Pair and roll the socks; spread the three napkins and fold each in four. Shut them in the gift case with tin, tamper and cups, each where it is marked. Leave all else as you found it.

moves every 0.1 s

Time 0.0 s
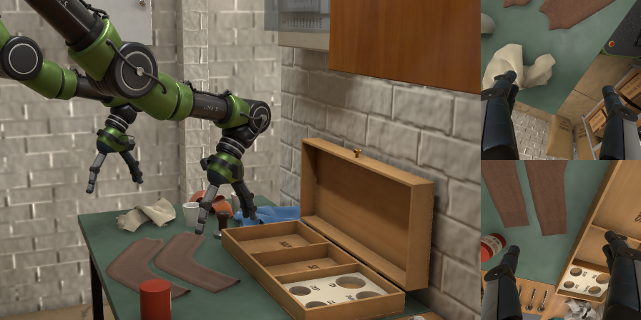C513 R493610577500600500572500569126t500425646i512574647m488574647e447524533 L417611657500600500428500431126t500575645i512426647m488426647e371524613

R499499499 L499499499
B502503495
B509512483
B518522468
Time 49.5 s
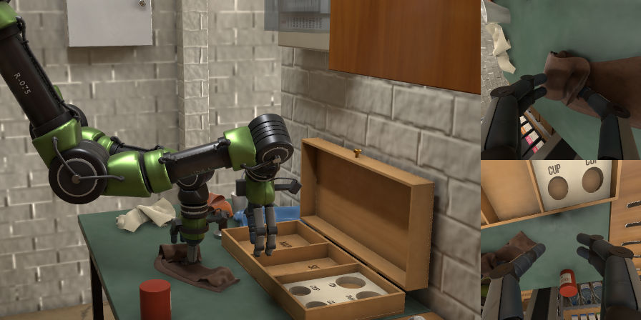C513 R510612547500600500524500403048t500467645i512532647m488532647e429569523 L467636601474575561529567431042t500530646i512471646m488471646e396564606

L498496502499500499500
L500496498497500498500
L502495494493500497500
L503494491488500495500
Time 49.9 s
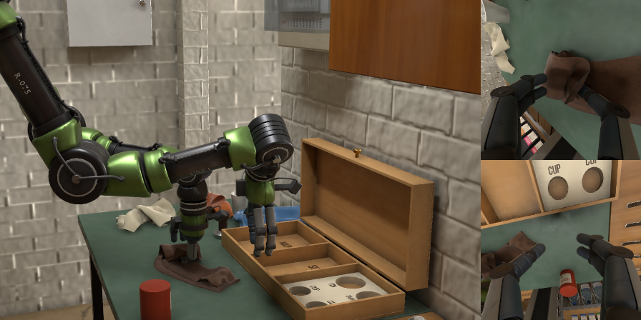C513 R510612547500600500524500403048t500467645i512532647m488532647e429569523 L467635600475577559530564429042t500530646i512471646m488471646e395565607

L503492491485500494500
L501489495483500493500
L499487499482500492500
L498485502482500492500
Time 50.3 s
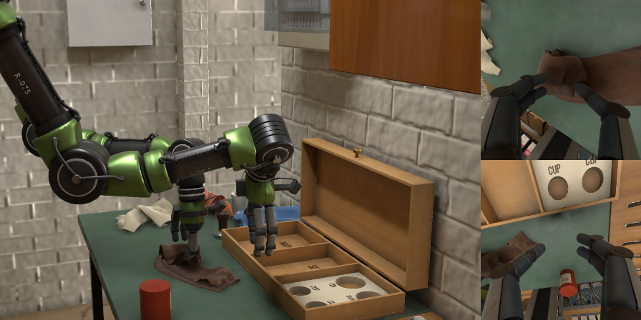C513 R510612547500600500524500403048t500467645i512532647m488532647e429569523 L468632597482588543534547419042t500530646i512471646m488471646e389568611

L497485503482500492500
L497487504482500493500
L497491505482501493500
L497494507482502493500
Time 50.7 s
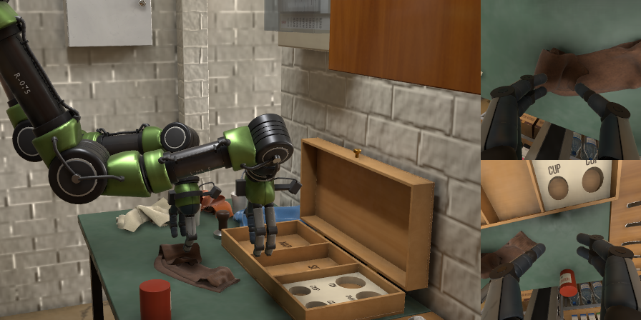C513 R510612547500600500524500403048t500467645i512532647m488532647e429569523 L468628598490597523537525411042t500530646i512471646m488471646e382572617

L495496509482504494500
L494497512482504494500
L493498514482505494500
L492498517482505493500
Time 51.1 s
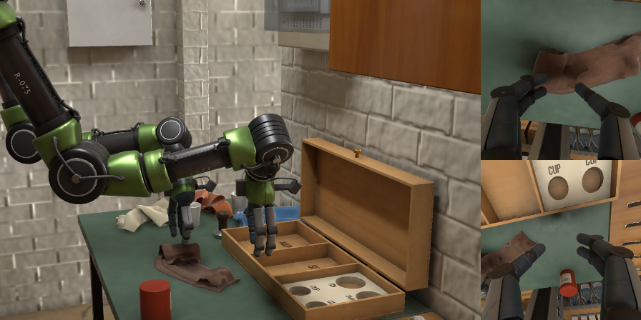C513 R510612547500600500524500403048t500467645i512532647m488532647e429569523 L467627601498600503534503406042t500530646i512471646m488471646e375574621

L492498517483504493500
L492499515486503495500
L494499512490502496500
L496499507494502498500
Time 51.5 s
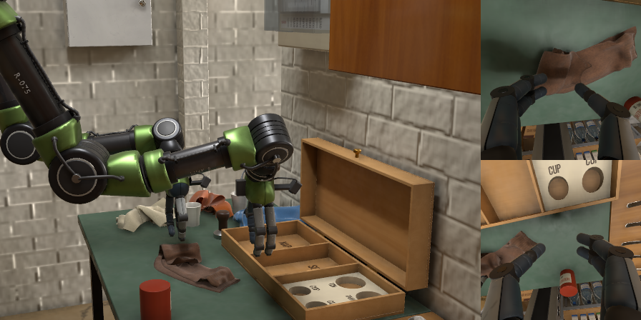C513 R510612547500600500524500403048t500467645i512532647m488532647e429569523 L465627606504599485530485406042t500530646i512471646m488471646e371575624

hold
hold
hold
R495499505500498500500i500499500m500499500 L496496507501498500500
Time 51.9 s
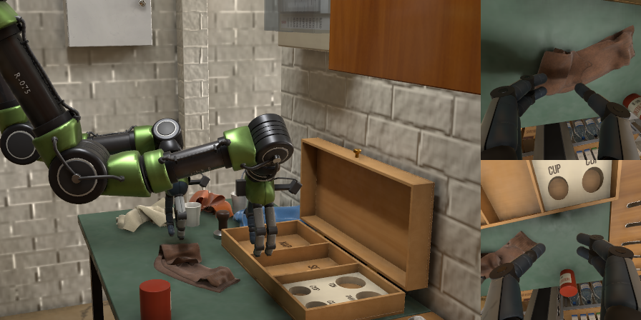C513 R510612547500600500524500403048t500467645i512532647m488532647e429569523 L464627606505598483528482406042t500530646i512471646m488471646e370575624

R491499510500496500500 L492491516501496500500
R485500517500493500500 L487485527502493501500
R481501522501491500500 L483481536503491501500
R479502525501489500500 L480480541504489502500
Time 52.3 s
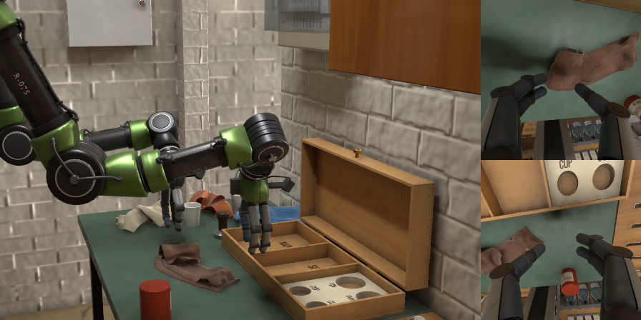C513 R507612551500600500531500405047t500467645i512531647m488531647e427569524 L461623614505599485535484408042t500530646i512471646m488471646e366576625

R479504525501488500500 L479480544504489502500
R479505524501488500500 L478482544504489502500
R481506523501488500500 L478484545504488502500
R482507521501489500500 L478487546504488502500
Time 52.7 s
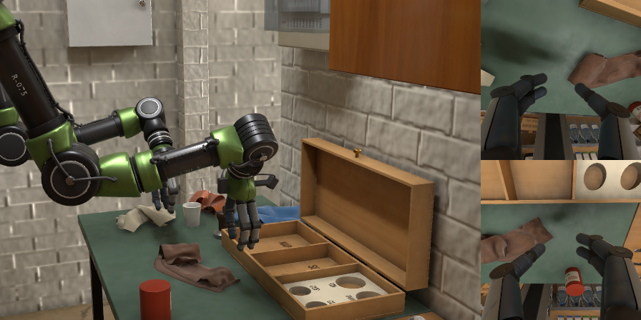C513 R500614560500600501544501410047t500467645i512531647m488531647e424571526 L454617629505599490547489413042t500530646i512471646m488471646e361577626

R483508520501490500500 L478489546503488502500
R483510519501491501500 L477490547503488502500
R484512518501491501500 L477491547503488502500
R484514517500492501500 L477492547503488502500
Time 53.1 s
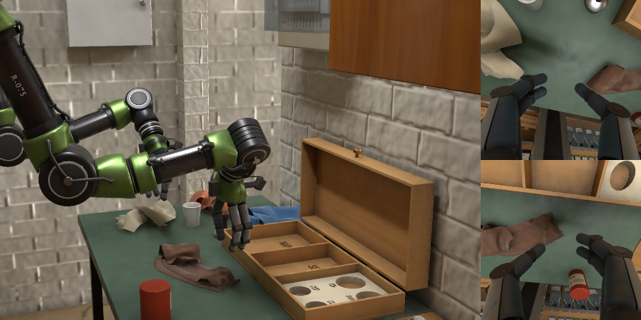C513 R495618567499600502554502416047t500467645i512531647m488531647e422571528 L447613645504600494559492420042t500530646i512471646m488471646e358577626

R485516516500492500500 L477493546503488502500
R486518515500492500500 L477493546502488502500
R487520514501492500500 L476494546502488503500
R488521513501492500500 L476495547502488503500
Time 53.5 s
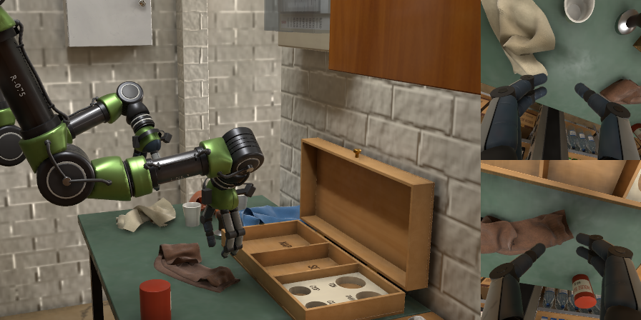C513 R490624572498600502562502421047t500467645i512531647m488531647e420572529 L439611661503600496570495429042t500530646i512471646m488471646e357577627

R489522512501492500500 L477496546503488502500
R491519509501493500500 L480498539503490502500
R493515506501494500500 L484499530502492502500
R496509503 L490499518
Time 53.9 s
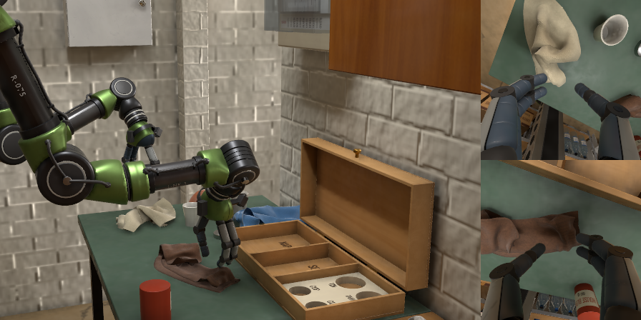C513 R487630575498600503568503427047t500467645i512531647m488531647e419572530 L432610675501600499579499438042t500530646i512471646m488471646e357577629

hold
R499501500 L498499502501499500500
hold
hold
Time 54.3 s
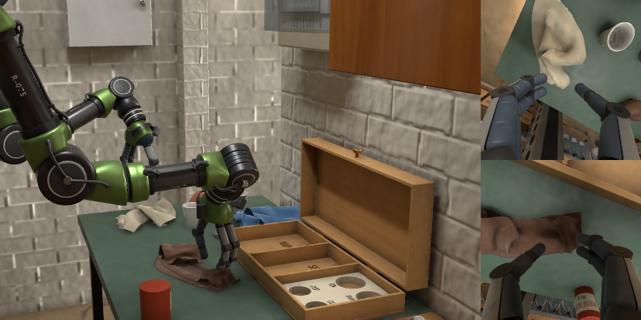C513 R487632576498600503569503428047t500467645i512531647m488531647e419572531 L431610677500600499580499440042t500530646i512471646m488471646e358577630

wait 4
L500499499
hold
hold
R499499499
hold
hold
R502505496
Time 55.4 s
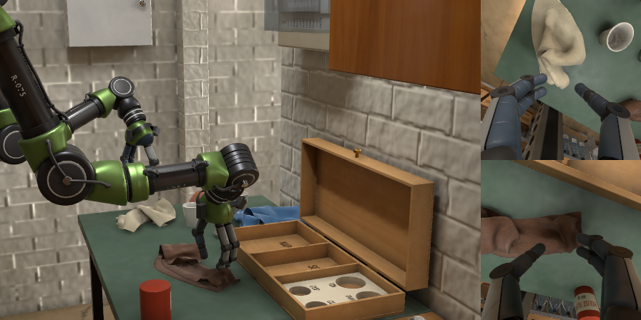C513 R487632576498600503569503428047t500467645i512531647m488531647e419572531 L432610677500600500580499440042t500530646i512471646m488471646e358577630

R505511493
R506517493
R504520495
R501520498
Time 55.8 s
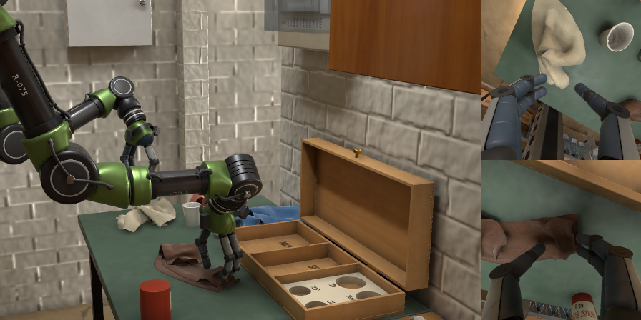C513 R488638574498600503569504428047t500467645i512531647m488531647e421571531 L432610677500600500580500440042t500530646i512471646m488471646e358577630

R498517500
R497512501
R497508502
hold
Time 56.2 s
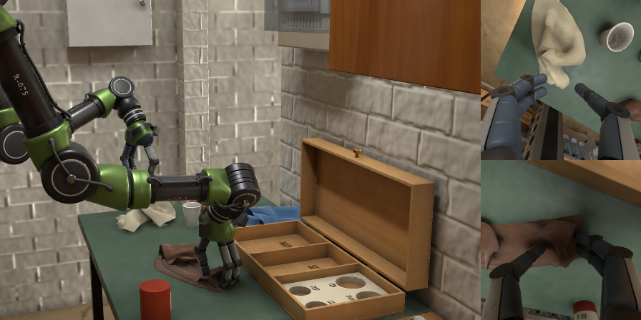C513 R488642574498600503569503428047t500467645i512531647m488531647e421571531 L432610677500600500580499440042t500530646i512471646m488471646e358577630

hold
hold
R498501500t500504500i500496500m500496500
R497501501499500500500t500505500i500495500m500495500
R496501502
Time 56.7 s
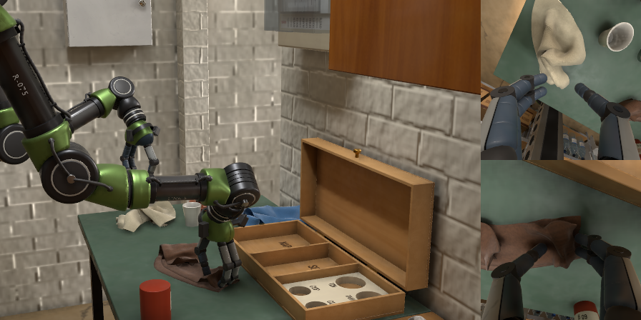C513 R488642575498600502569503428041t500471645i512528647m488529647e421571531 L432610677500600500580499440042t500530646i512471646m488471646e358577630

R496501502t500505500i500495500m500495500
R496501502t500505500i500495500m500495500
R496501502500500500500t500505500i500495500m500495500
R496501502t500505500i500495500m500495500
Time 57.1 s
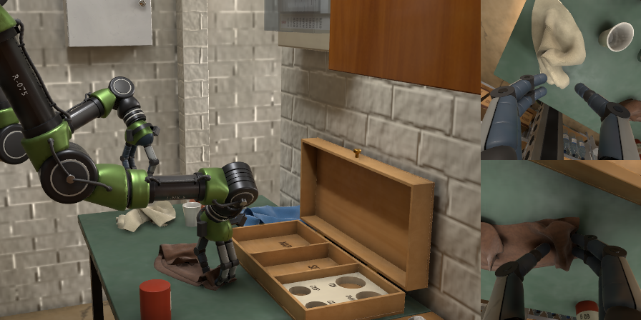C513 R487642576499600502569502428030t500476645i512523646m488523647e421571531 L432610677500600500580499440042t500530646i512471646m488471646e358577630

R496501502499500499500t500505500i500495500m500495500
Rt500505500i500495500m500495500
R497501502t500505500i500495500m500495500
R497501502t500505500i500495500m500495500
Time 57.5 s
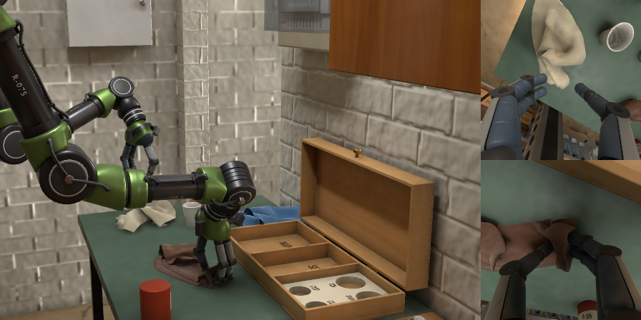C513 R486642577499600501569501428020t500481645i512518646m488518647e420572531 L432610677500600500580499440042t500530646i512471646m488471646e358577630

R496501502499500499500t500504500i500495500m500495500
R496501501t500504500i500495500m500495500
R496501501t500504500i500495500m500495500
Rt500504500i500495500m500495500
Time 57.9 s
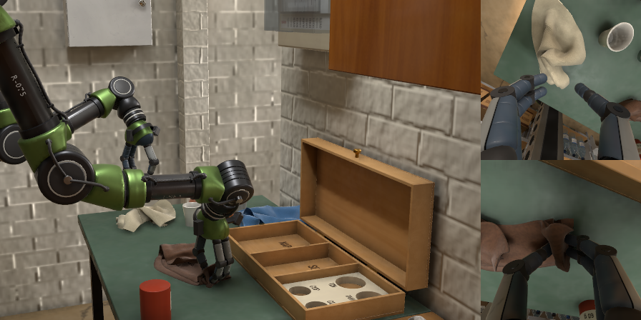C513 R485642577500600500569500428011t500485645i512513647m488514647e419572532 L432610677500600499580499440042t500530646i512471646m488471646e358577630

Rt500504500i500495500m500494500
Rt500505500i500494500m500494500
Rt500501500i500494499m500493499
Ri500493499m500493499
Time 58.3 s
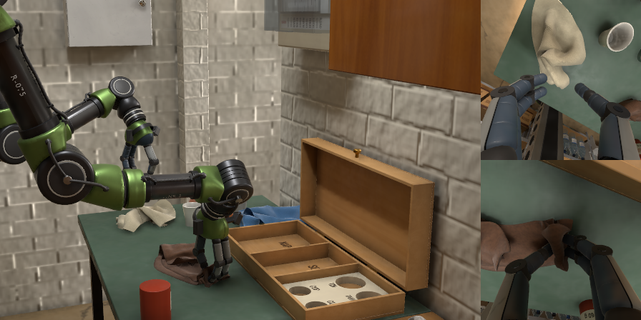C513 R485642578500600500569500428007t500486646i512510648m488510648e419572532 L432610677500600500580499440042t500530646i512471646m488471646e358577630

Ri500492499m500492499
Rm500493499
Rt500501500i500492499m500492499
Rt500506498i500494497m500494497
R498502500t500516493i500487493m500487493
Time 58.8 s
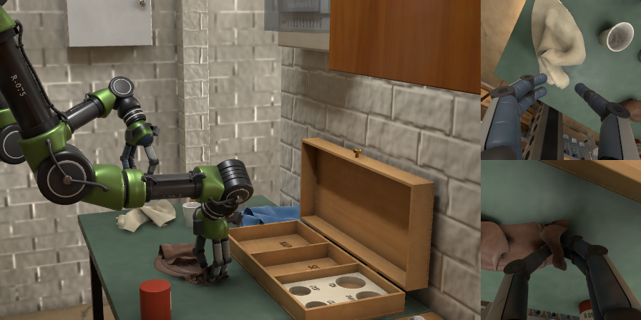C513 R485642577500600500569500428005t500484646i512506648m488506648e419572532 L432610677500600500580499440042t500530646i512471646m488471646e358577630

R498500500t500525488i500480490m500481490
R498494501501501501500t500526487i500479489m500480489
R497485502503502503500
R496474504505504505500
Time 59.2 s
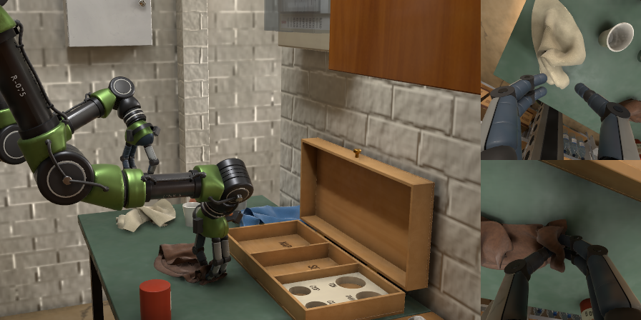C513 R485640578499600501568502427001t500487645i512505647m488505647e418572531 L432610677500600499580499440042t500530646i512471646m488471646e358577630

R495466506507505506500
R494462508508505507500
R493461509509505507500
R492461510509506507500
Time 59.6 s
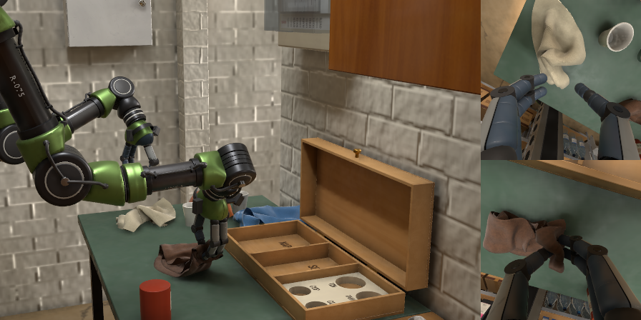C513 R483628581492599510564513424001t500487645i512505647m488505647e418572530 L432610677500600500580499440042t500530646i512471646m488471646e358577630

R491462511509506507500
R489463512508506507500
R489465512508506506500
R490471511507505505500
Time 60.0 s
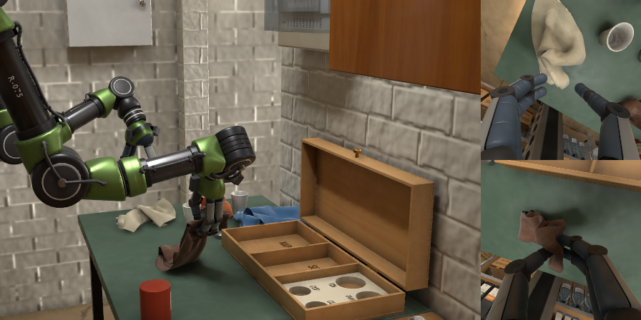C513 R480616585486597520557525421001t500487645i512504647m488504646e417573530 L432610677500600499580500440042t500530646i512471646m488471646e358577630

R492478508505504504500
R495487505503502503500
hold
hold
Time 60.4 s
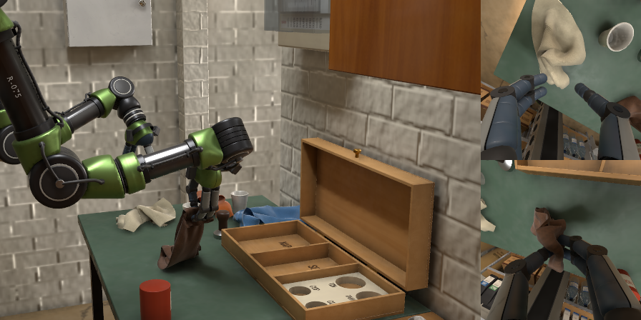C513 R478610588483595525553530421000t500487645i512504647m488504646e416573529 L432610677500600500580499440042t500530646i512471646m488471646e358577630

hold
hold
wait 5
R497493502502501500500
R495486505503502501500
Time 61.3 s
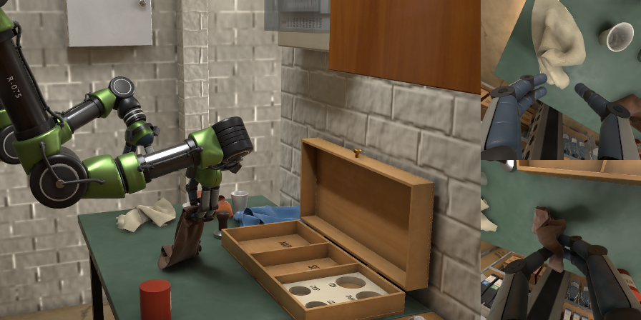C513 R478609588483595526552531421000t500487645i512504647m488504646e416573529 L432610677500600500580500440042t500530646i512471646m488471646e358577630

R492476509505503502500
R490469512506503504500
R488464513507504504500
R488461513507504504500
